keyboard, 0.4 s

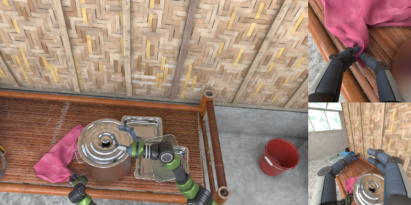R -84 1089 630, -78 -4 62, 62 0 78, 35, tips 0 -27 146, 12 26 147, -12 26 146. L -389 1747 658, -52 72 46, 66 0 75, 0, tips 0 4 146, 12 -7 148, -12 -6 147. Camera 1783, 6 80 60, 100 -7 0

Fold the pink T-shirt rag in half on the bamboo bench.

R> x1 L> d1 f1 s2 e1 thumb 0 11 8 index 0 -11 6 middle 0 -11 5
